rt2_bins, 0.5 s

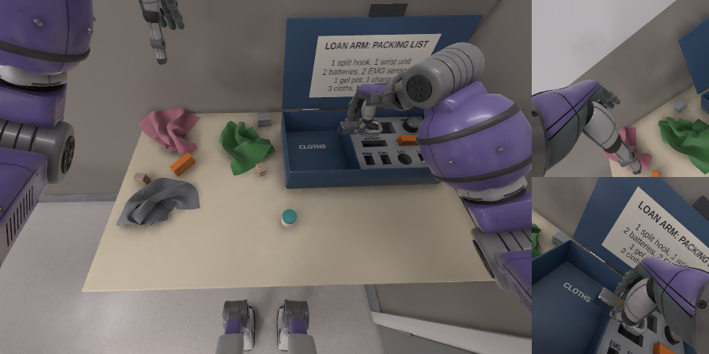R 533 -231 907, 0 0 -100, 100 8 0, 18, tips 16 28 124, 23 62 125, 6 62 125, -10 43 56. L 555 173 1096, 0 0 -100, -100 0 0, 96, tips 15 12 123, 21 -106 124, 4 -106 125, -13 -107 122. Base. Head 0 60. Camera 157 0 1284, 50 0 -87, 0 -100 0

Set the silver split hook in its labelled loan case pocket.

0 168 76 118 127 129 122 246 128 128 128 128 128 128 128 128 128 128 128 128 128 128 128 128 128 128 0 128 128 128 128 128 128 128 128 128 128 128 128 128 128 128 128 128
